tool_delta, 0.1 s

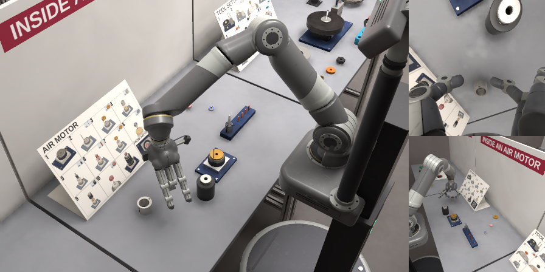R -124 1204 994, 2 100 1, 44 0 -90, 53, tips 0 -39 162, 30 125 157, 0 37 164, -30 124 157. Base. Camera 1311, 1 71 70, 100 -1 0

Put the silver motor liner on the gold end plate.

R450511512500498500499t500499500i500500500m500499500r500500500 B500500500
